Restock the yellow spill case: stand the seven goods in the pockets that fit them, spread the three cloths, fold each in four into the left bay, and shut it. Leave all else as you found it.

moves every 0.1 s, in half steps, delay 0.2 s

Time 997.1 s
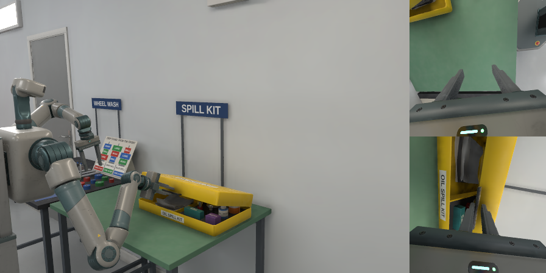C509 R458636657560543567529410533019e401663552 L342619716511598513435517426078e268536758

R489556484508502493500e378536507
R491558486508502493500e393524486
R491556488508502493500e412514475
R493552490508500493500e429506472
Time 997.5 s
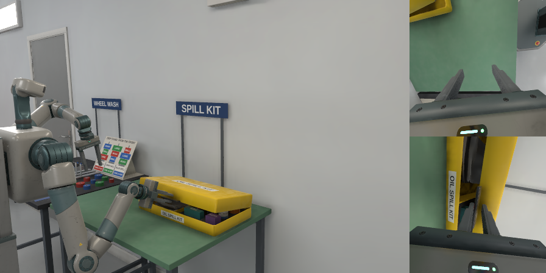C509 R456645655561539568526408530022e377674560 L342619716511598513434517426078e268536758

R493548492508500493500e435506480
R495540494506500495500e436508500
R495534496505500496500e441508513
R495528496e449506519
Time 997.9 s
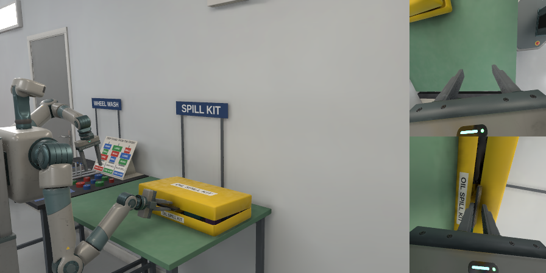C509 R455654654563534570523406526022e364676556 L342619716511598513434517426078e268536758

R495520496502500497500e460504518
R497514498e469504519
Re478504516
hold
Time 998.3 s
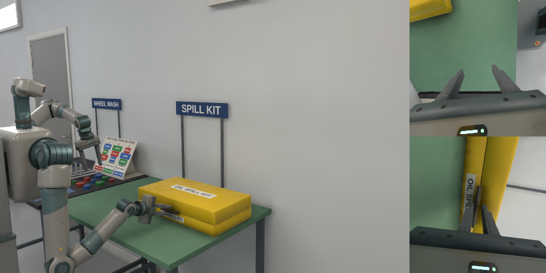C509 R455659654563532570521405524022e355677558 L342619716511598513435517426078e268536758

hold
hold
hold
hold
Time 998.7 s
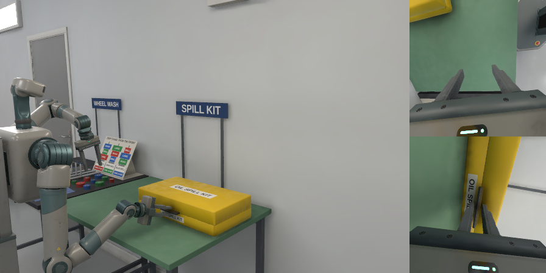C509 R455659654564531570521405524021e352677560 L342619716511598513435517426078e268536758

hold
R500500497
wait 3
R494496491
R489492484500500500504
R479488475
R472484467501500498506
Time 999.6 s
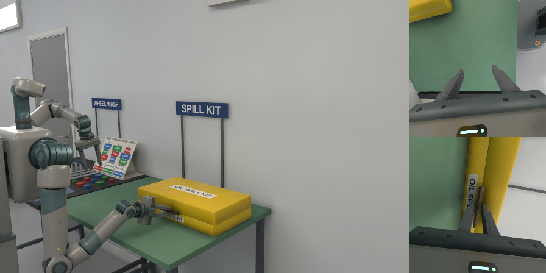C509 R455659653564532570521405524021e352677560 L342619716511598513435517426078e268536758

R475478459
R482472454500500500516
R498458446
R511448438502500501516
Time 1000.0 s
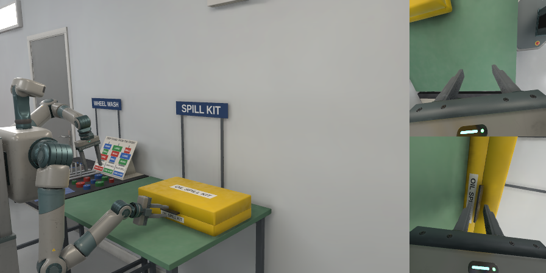C509 R451657648564531570520405524046e349676555 L342619716511598513435517426078e268536758

R522438429
R525436426500500500513
R524438431
R522446439500500500504
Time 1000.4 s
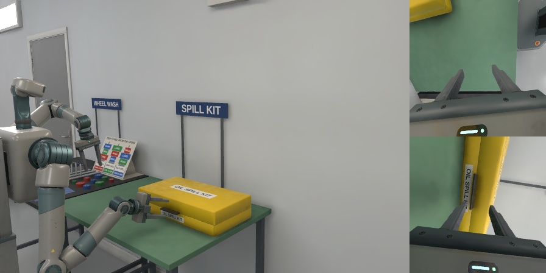C509 R452649638564531571521405523076e353674547 L342619716511598513435517426078e268536758

R519460454
R514472468
R507484483501500498500
hold
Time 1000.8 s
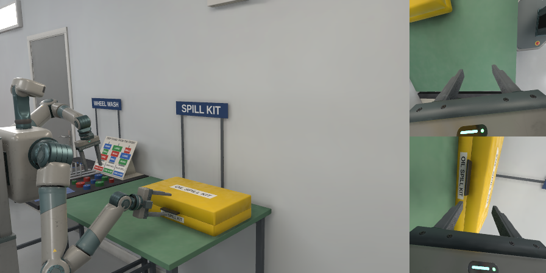C509 R456641628563532571521405524081e361670536 L342619716511598513435517426078e268536758

hold
hold
hold
hold
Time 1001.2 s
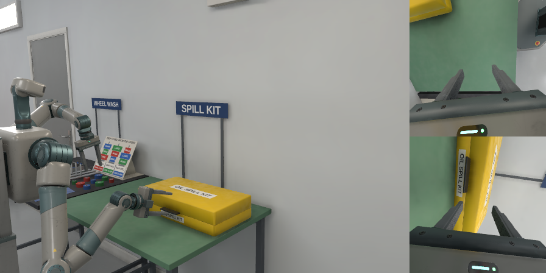C509 R457639627564531571520405523081e363669534 L342619716511598513435517426078e268536758

hold
hold
hold
hold
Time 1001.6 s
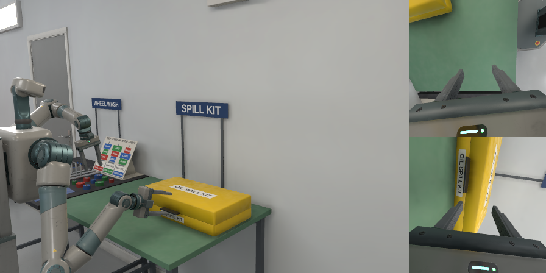C509 R457639627564531571520405523081e363669534 L342619716511598513435517426078e268536758

hold
hold
hold
hold
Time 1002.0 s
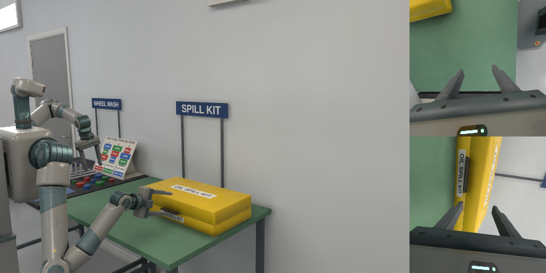C509 R457639627564531571520405523081e363669534 L342619716511598513435517426078e268536758

done
